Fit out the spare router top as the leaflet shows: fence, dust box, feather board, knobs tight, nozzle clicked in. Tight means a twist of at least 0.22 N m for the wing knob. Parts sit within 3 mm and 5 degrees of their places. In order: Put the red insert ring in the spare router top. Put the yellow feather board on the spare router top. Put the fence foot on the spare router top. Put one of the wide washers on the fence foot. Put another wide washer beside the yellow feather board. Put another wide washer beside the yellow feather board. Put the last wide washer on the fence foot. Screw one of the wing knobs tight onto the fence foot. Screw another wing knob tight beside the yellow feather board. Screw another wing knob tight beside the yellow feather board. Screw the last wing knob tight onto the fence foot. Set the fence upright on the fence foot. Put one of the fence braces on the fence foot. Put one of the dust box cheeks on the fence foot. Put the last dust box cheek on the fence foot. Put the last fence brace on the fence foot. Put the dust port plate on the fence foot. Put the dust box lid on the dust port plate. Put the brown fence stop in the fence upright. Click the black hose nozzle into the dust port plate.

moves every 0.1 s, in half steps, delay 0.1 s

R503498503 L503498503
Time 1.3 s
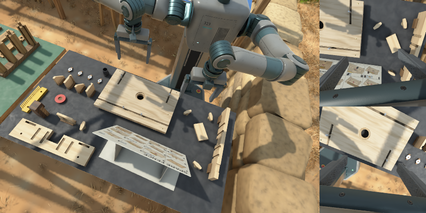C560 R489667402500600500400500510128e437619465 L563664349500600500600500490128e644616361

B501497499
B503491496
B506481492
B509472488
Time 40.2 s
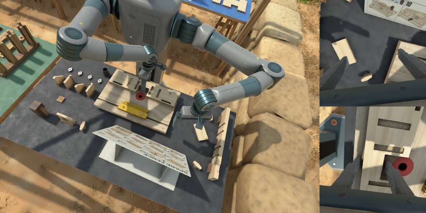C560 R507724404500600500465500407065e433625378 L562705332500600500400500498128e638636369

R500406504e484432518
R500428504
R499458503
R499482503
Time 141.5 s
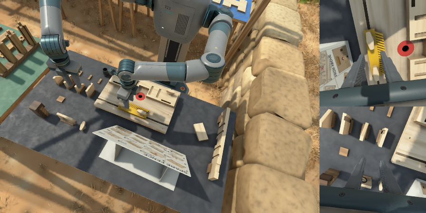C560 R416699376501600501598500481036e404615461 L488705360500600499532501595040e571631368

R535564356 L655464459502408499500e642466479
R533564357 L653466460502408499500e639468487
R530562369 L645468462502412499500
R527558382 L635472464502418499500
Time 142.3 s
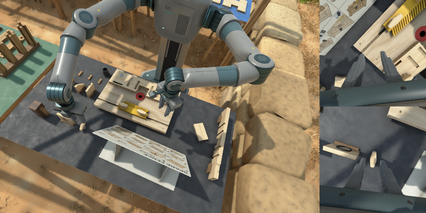C560 R424719338501600501598499482036e434636422 L533695346499600500441500581040e614621363

L611476473501434497500
L581480480500450500500
L554488488500468500500
L528492494
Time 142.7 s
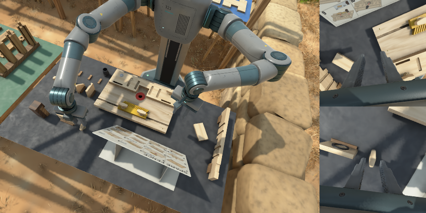C560 R424723337500600500598500482036e437640420 L550692341500600500417500555040e630619366

hold
hold
hold
hold
hold
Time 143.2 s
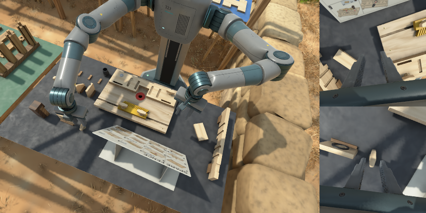C560 R424723336500600500598500482036e437640420 L553691340500600500414500551040e634618367

hold
R501496506 L497498503
hold
L497498503
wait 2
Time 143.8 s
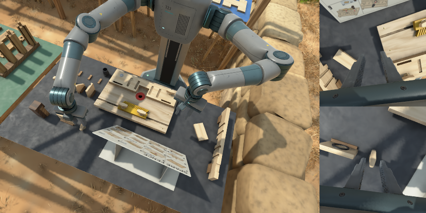C560 R424723337500600500598500482036e437640420 L552691341500600500414500551040e633618367

hold
R502518504
R502538504
R503554505
R503556505
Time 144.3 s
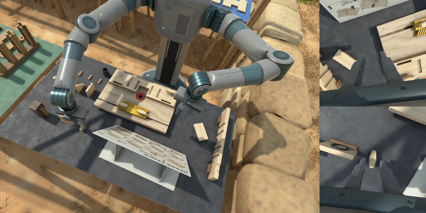C560 R424724337500600500598500482036e437641420 L552691341500600500414500551040e633618367

R500544504
R500530504 L499498503
hold
hold
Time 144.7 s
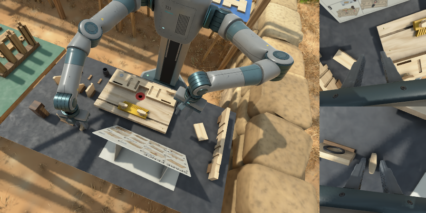C560 R424732337500600501598500482036e438647419 L552691341500600500414500551040e633618367

hold
R503500505498500501464
hold
hold
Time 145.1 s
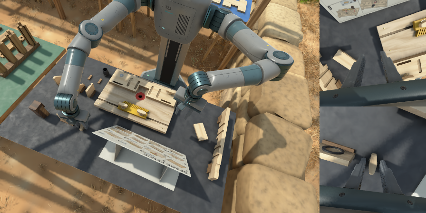C560 R424734337500600500598500482027e438647419 L552691341500600500414500551040e633618367

R500498504500500500500
hold
hold
hold
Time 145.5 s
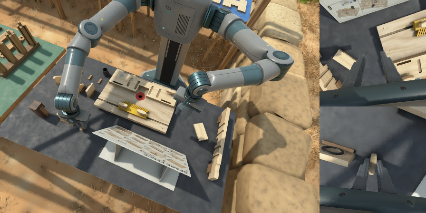C560 R424734337500600500598500482019e438647420 L552691341500600500414500551040e633618367

hold
R502450504
R502404504
R500368504
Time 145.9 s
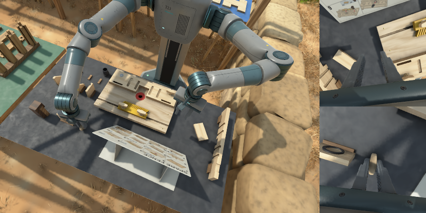C560 R424733337500600500598500482019e438646420 L552691341500600500414500551040e633618367

R501364506
R502390508
R503420505
R502454504
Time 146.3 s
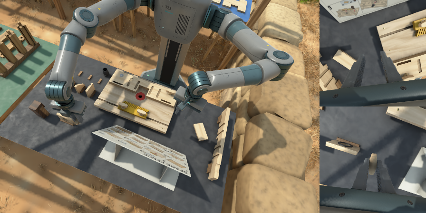C560 R424711337500600500598500482019e435634422 L552691341500600500414500551040e633618367

hold
hold
hold
hold
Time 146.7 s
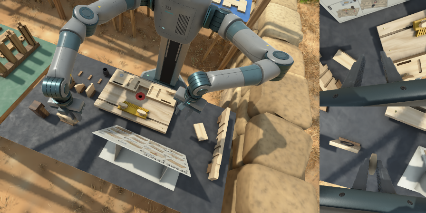C560 R424708337500600500598500482019e436632422 L552691341500600500414500551040e633618367

hold
B500499500
B498492504
B496480511
B493466518
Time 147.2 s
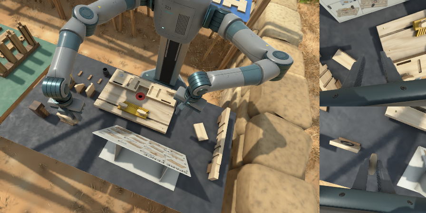C560 R424708336500600500598500482019e435632422 L552691341500600500414499551040e632618368

L493494508499500498500 B491454523
B490445527
B489441530
B489441530
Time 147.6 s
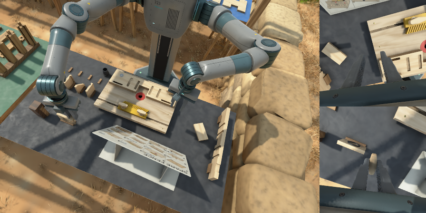C560 R419707338500600500599500489019e424631424 L546691351500600500411500545040e625618383

B490445528
B492453524
B493464519
B496478512
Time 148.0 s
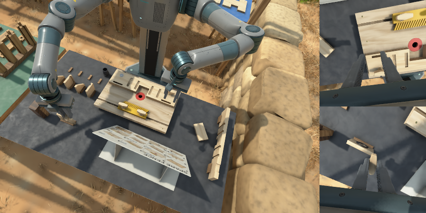C560 R412708340500600500600500498019e412632425 L537691364500600500407500537040e614618401

B498491505
hold
hold
hold
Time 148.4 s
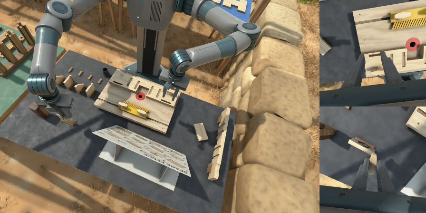C560 R412708339500600500600500499019e408632425 L537691365500600500406500535040e612619406

hold
hold
hold
hold
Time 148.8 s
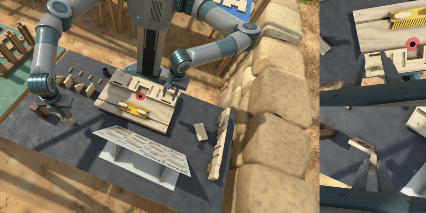C560 R411708340500600500600500499019e408632425 L537691366500600500407500536040e612618406

R503498505
R509498514500494500500
R514496526500486500500
R532496549500472500500
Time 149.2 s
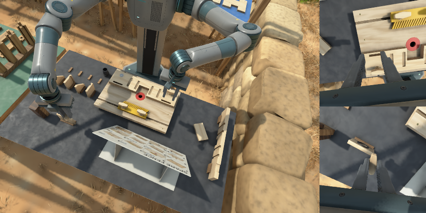C560 R412708340500600500600500501019e408631425 L537691365500600500407500536040e612618406

R549496572500458500500
R567494597499444498500
R581494614501432497500
R589492626501426497500
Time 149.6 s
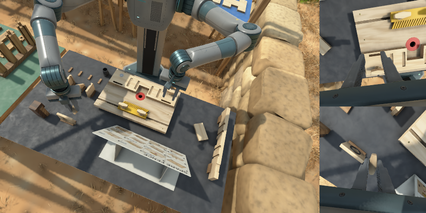C560 R420707351499600499597501524019e398625431 L537691366500600500407500536040e612618406

R594494633502422499500
R597494634502420499500e464472532
R598494636502418499500e476474524
R598494636504416498500e484478518
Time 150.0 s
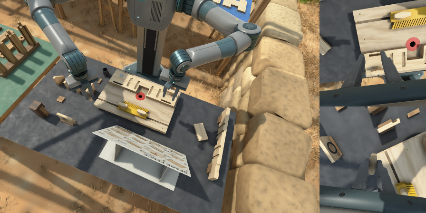C560 R435707371499600499579501562019e388619439 L537691366500600500407500536040e612618406

R598494636504416498500e491482513
R598494636504418498500
R598494636502418499500
R598494636502418499500
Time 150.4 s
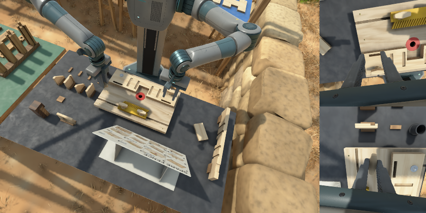C560 R451706391500600499543501590019e386615442 L537691366500600500407500536040e612618406

R597496634502418499500e529490482
R586504621502426499500e536494477
R573514601502438499500
R549514568502458499500
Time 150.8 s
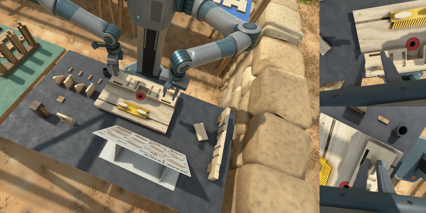C560 R466706411500600499502501600019e389613441 L537691366500600500407500536040e612618406

R526510538
R510502517502490499500
R503500507
hold
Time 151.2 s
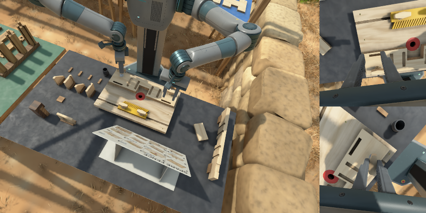C560 R470708418500600500488500599019e392614438 L537691365500600500407500536040e612618406

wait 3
R498500501
R499500498
hold
hold
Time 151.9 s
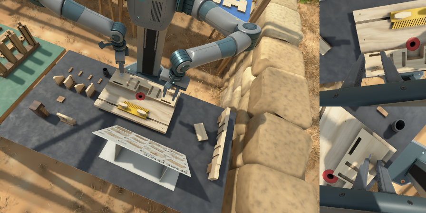C560 R470708417500600500488500599019e392614438 L537691366500600500407500536040e612618406

hold
R497504503
R497512503
R495518504
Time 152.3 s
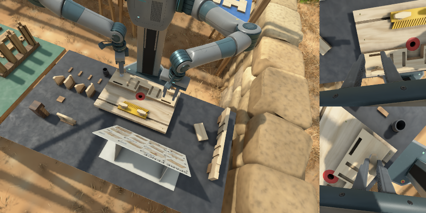C560 R470708417500600500488500599019e392614438 L537691366500600500407500536040e612618406

R495520503
R497518503
R499516503
R499514503
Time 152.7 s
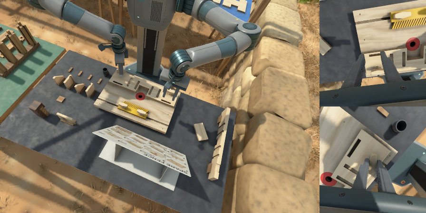C560 R470712417500600500488500599019e392616437 L537691366500600500407500536040e612618406

R499512503
R499508503
R499506503500498500500
hold
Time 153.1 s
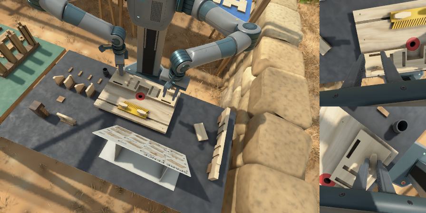C560 R470714417500600500488500599019e392618437 L537691366500600500407500536040e612618406

hold
hold
R501502502500546500500e504496498
R501502502500594500500
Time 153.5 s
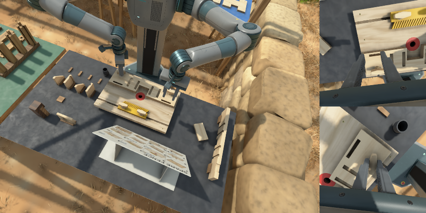C560 R470714417500600500488500599019e392618437 L537691366500600500407500536040e612618406

R501502502500632500500
R501502502500648500500e506490499
R499502503500652500500
R499502503500652500533
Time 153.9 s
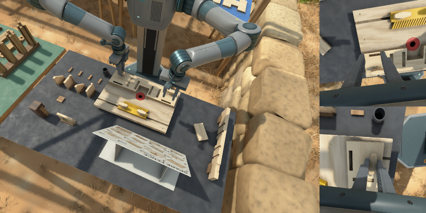C560 R470714417500600500553500585019e393616437 L537691366500600500407500536040e612618406

R499502503500620500500e506490499
R499502503498576501500
hold
R501498502
